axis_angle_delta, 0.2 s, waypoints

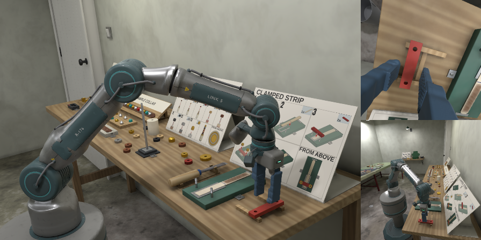R 428 -505 884, 2 10 -99, 22 97 10, 40. Camera -395 -1073 1434, 65 69 -30, 71 -70 -9

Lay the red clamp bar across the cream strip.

position: -0.1 -0.1 -0.8
